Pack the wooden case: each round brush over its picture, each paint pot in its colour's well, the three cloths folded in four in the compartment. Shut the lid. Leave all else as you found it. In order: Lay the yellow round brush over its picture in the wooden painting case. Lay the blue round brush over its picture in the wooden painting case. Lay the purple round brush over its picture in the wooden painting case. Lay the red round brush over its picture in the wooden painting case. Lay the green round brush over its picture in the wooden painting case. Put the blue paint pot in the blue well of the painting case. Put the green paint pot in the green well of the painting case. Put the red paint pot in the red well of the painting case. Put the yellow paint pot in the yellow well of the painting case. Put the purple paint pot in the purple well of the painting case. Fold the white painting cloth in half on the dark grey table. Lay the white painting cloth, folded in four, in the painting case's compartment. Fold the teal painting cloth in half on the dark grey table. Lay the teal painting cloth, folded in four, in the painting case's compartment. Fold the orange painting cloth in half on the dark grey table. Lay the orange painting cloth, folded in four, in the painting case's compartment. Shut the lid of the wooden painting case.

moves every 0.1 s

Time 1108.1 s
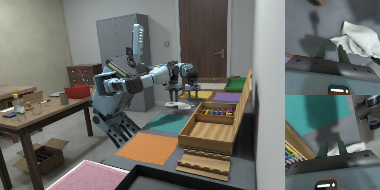C515 R546605581500600500424500565030e481561540 L585617611500600500402500520036e562558685

L500502499500501500494
L501505499
L501509499
L501511498
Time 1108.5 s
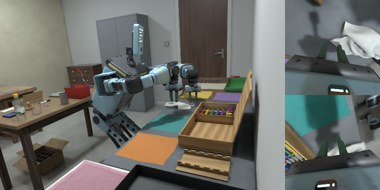C515 R546605581500600500424500565030e481561540 L585620611500600500402500521030e562559685

L500513498
L500512499500500501500
L500511500
L500509500
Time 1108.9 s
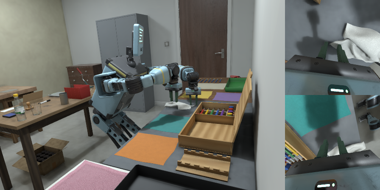C515 R546605581500600500424500565030e481561540 L585625610499600500402499521030e562562684

L500507500
L500504500
hold
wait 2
L500500500
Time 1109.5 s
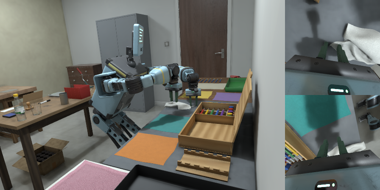C515 R546605581500600500424500565030e481561540 L585626610499600500402500521030e562563683

L500502500
L500503500
L500503500
L500504500
R500501500
hold
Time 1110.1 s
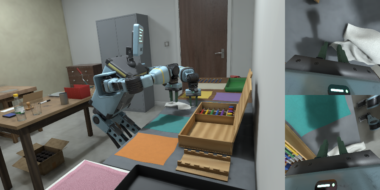C515 R546605581500600500424500565030e481561540 L585627610499600499402500521030e562563683

hold
hold
L500504500501500500497
hold
L501503500500500499497
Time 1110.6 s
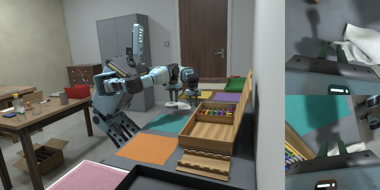C515 R546605581500600500424500565030e481561540 L585627610499600500402499521027e562563683

hold
L501503500500500500497
hold
L500503500501500500497
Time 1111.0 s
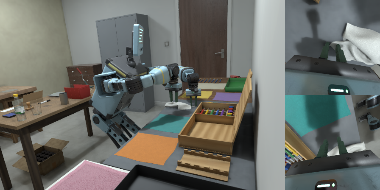C515 R546605581500600500424500565030e481561540 L586627610499600499402499521022e562563683

hold
L500504501500500499497
hold
L500503501501500500497
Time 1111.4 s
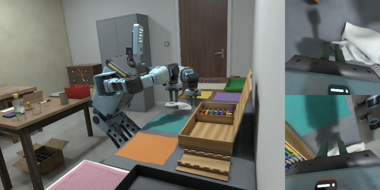C515 R546605581500600500424500565030e481561540 L585627610500600499402500521017e562563683

hold
L500503500500500500497
L501504500
L501504500500500500497
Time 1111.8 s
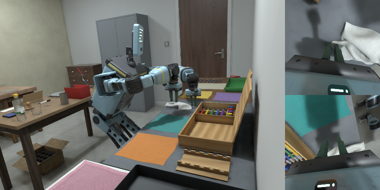C515 R546605581500600500424500565030e481561540 L585627610500600500402500521013e562563683

L500503500
L500503500501500500497
hold
L500504500500500500497
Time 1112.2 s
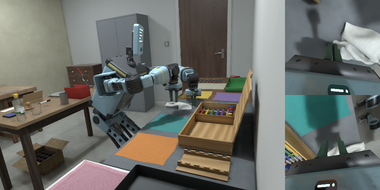C515 R546605581500600500424500565030e481561540 L586627610500600500402500521005e562563683

hold
L500503501
hold
hold
L500504500501500500507
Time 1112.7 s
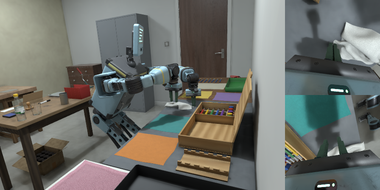C515 R546605581500600500424500565030e481561540 L586627610500600500402500521002e562563683

hold
hold
L500503501500500500500
hold
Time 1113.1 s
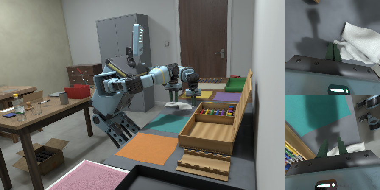C515 R546605581500600500424500565030e481561540 L586627610500600500402500521002e562563683

hold
hold
L500504500
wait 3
L500504501500500500490
hold
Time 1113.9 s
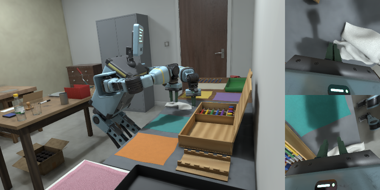C515 R546605581500600500424500565030e481561540 L586627610500600499402500521002e562563683

hold
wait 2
R502500500 L500502501
R503501500 L501501502
R505502500 L502498503
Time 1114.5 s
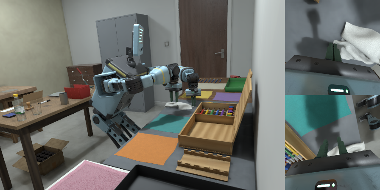C515 R546605581500600500424500565030e482561540 L586627610500600500402500521002e562563684

R507502501 L502494504501500500500
R510502501 L502490505
R512503501 L503488507
R514505502 L505488510
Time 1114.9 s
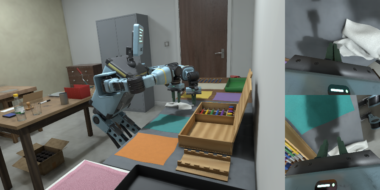C515 R550606581500600500424500565030e484561543 L587623613500600500402500521002e563561685

R516505503 L506489512
R516505504 L507492513
R515505504 L508495515
R514505505 L508497516
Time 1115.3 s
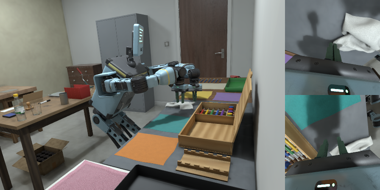C515 R557608582500600500424500565030e489562547 L590619618500600500402500521002e564559691

R514505507 L508498516
R513506508 L507499516
R513506508 L508500516
R513506509 L508500516
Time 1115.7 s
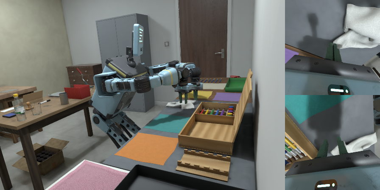C515 R563611585500600500424500565030e494563552 L594619625500600500402500521002e566558697

R512506509 L508499516
R512506510 L508499517
R512505510 L507499516
R511505510 L508499516
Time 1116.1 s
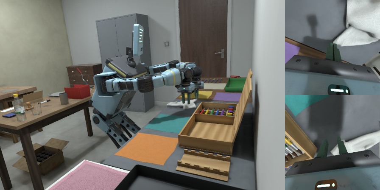C515 R569613590500600500424500565030e499565558 L598618632500600500402500521002e568558703

R511506510 L508499516
R510506509 L507499514
R509504507 L506499512
R507503505 L504499509
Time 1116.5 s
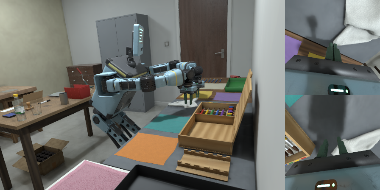C515 R573615593500600500424500565030e502566564 L601618639500600500402500521002e568558708

R504502504 L503500506
hold
L500500500
hold
hold
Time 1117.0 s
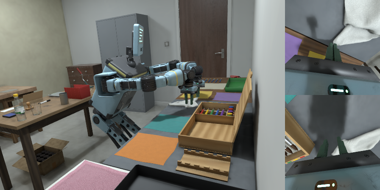C515 R574616594500600500424500565030e503566565 L602618640500600500402500521002e569558710

hold
L500500500499499500500
L500500500496499501500
L499499500492500504500
L499499501489500505500
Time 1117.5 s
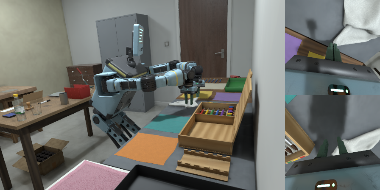C515 R574616594500600500424500565030e503566565 L602617640497600494402498521002e569559712

L498499501488500505500
L498499501487500506500e500504520
L499498501487500506500
L499498501487500505500
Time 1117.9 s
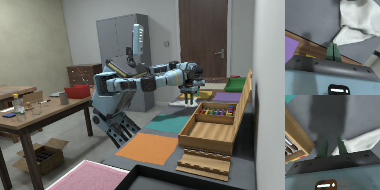C515 R574616594500600500424500565030e503566565 L601617640488596476403493521002e569562721

L498498500487500505500
L499497501488500506500
L499498501489500505500
L499498501490500504500
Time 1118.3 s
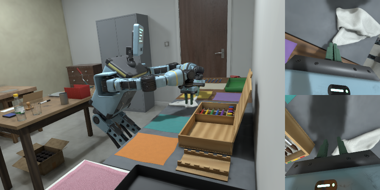C515 R574616594500600500424500565030e503566565 L601615641480589459403489523002e569567728

L499499500493500503500
L500499500496500502500
L499500500498500501500
L500500500
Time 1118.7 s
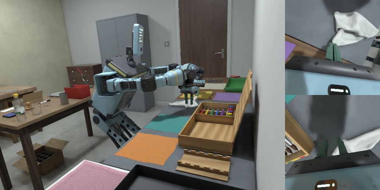C515 R574616594500600500424500565030e503566565 L600615641477585452404488524002e569569731

hold
hold
L499500500
R498500499 L498500499 B501501500
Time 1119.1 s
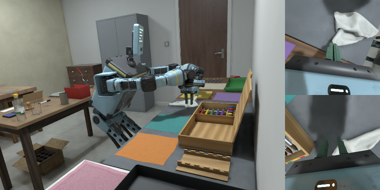C515 R574616594500600500424500565030e503566565 L600615641477585452404488524002e569569731

R495500498 L496500499 B503503500
R493500497 L493500498 B506505500
R491501497 L491501497 B508507500
R489501496 L489501496 B509509500
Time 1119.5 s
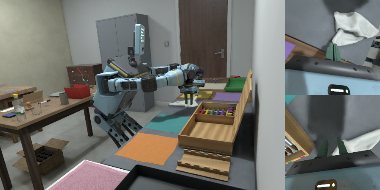C515 R574616594500600500424500565030e504566562 L600615641478585453404488523002e572569733

R488500495 L488500495 B509510500
R487499496e493496488 L487499495 B510510500
R487500496 L487500496 B510509500
R488500495 L488500496 B509509500
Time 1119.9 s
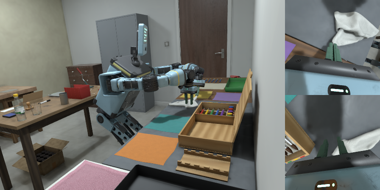C515 R575616594500600500424500565030e506565559 L600615641477585453404488524002e577568736

R489501496 L490500496 B508508500
R491500498 L492500497 B506506500
R495500498 L494500498 B504504500
R497500498
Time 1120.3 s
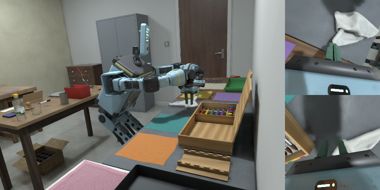C515 R575616594500600500424500565030e507565557 L600615641477585453404487523002e581568738

hold
hold
hold
hold
R502500501
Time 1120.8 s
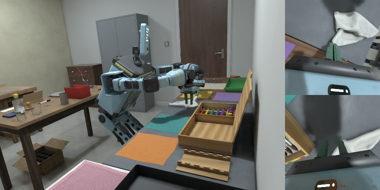C515 R574616594500600500424500565030e507565557 L600615641477585453404487524002e581568738

R505500503
R511500506
R515500509
R516500511
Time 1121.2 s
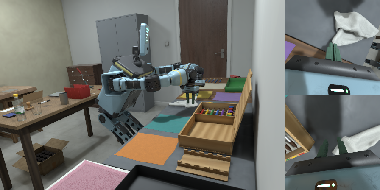C515 R579616596500600500424500565030e510565561 L600615641477585453404487524002e581568738

R516501511
R515503511
R514504511
R514504512
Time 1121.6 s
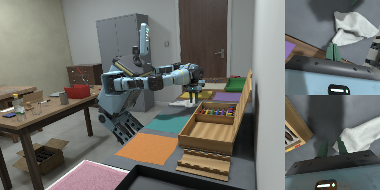C515 R585617601500600500424500565030e515566569 L600615641477585453404487524002e581568738

R514504512
R513504511
R511503509
R507502507
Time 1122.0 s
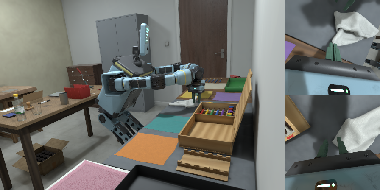C515 R591619605499600500424499565030e520567577 L600615641477585453404487524002e581568738

R504502504
R502501501
hold
hold
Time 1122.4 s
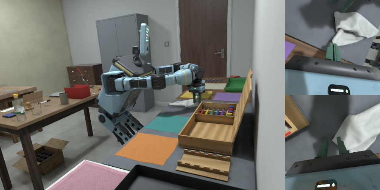C515 R592619607500600500424500565030e520567579 L600615641477585453404487524002e581568738

R502502502
R503505504
R503508507
R504510507500499499500
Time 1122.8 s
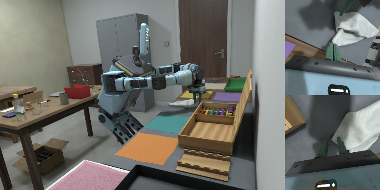C515 R594622609500600500424500564030e521568581 L600615641477585453404487524002e581568738

R503511505
R501511502500500500500
R500508500
R500505500
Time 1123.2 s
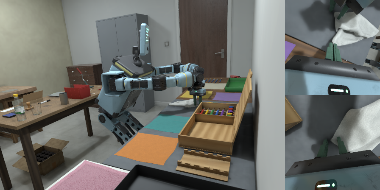C515 R594625610500600500423500564030e522570583 L600615641477585453404487524002e581568738

hold
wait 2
R500501500
R500502500
R500503500
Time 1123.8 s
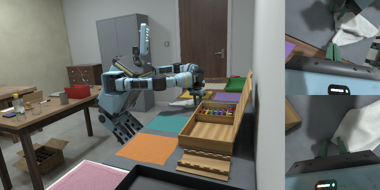C515 R594626610500600500423500564030e522571583 L600615641477585453404487524002e581568738

R500503500
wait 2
R500503500500500500497
hold
R500503500500500500497
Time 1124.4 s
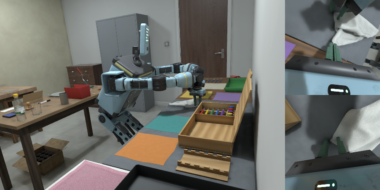C515 R594626610500600500423500564025e522571583 L600615641477585453404487524002e581568738

R500503499500500500497
R500503499500500500497
R501503499499500500497
R501503499499500500497
